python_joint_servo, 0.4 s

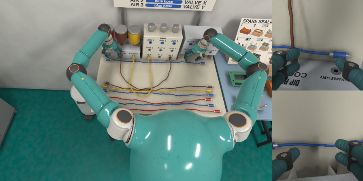R joints 102 60 -69 81 93 -82 -49, 612 -192 65, 12 13 -98, -5 99 12, 54, tips 0 -36 146, 12 35 146, -12 35 147. L joints 96 71 -65 74 95 -85 -66, 617 334 68, 11 -10 -99, 3 100 -10, 54, tips 0 36 145, 12 -35 147, -12 -35 146. Torso joints 414. Base. Camera -169 184 951, 51 -1 -86, 2 -100 2
right.servo_j([1.785, 1.053, -1.211, 1.422, 1.625, -1.429, -0.848])
right.gripper.move(0.054)
right.move_thumb(0.000, -0.036, 0.146)
right.move_index(0.012, 0.035, 0.146)
right.move_middle(-0.012, 0.035, 0.147)
left.servo_j([1.683, 1.236, -1.133, 1.293, 1.652, -1.478, -1.146])
left.gripper.move(0.054)
left.move_thumb(0.000, 0.036, 0.145)
left.move_index(0.012, -0.035, 0.147)
left.move_middle(-0.012, -0.035, 0.146)
torso.move(0.414)
base.move(0.000, 0.000, 0.000)

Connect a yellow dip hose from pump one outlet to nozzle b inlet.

right.servo_j([1.750, 1.186, -1.238, 1.400, 1.625, -1.434, -0.965])
right.move_middle(-0.012, 0.035, 0.146)
left.servo_j([1.660, 1.273, -1.149, 1.253, 1.629, -1.457, -1.197])
left.gripper.move(0.055)
left.move_index(0.012, -0.035, 0.146)
torso.move(0.413)
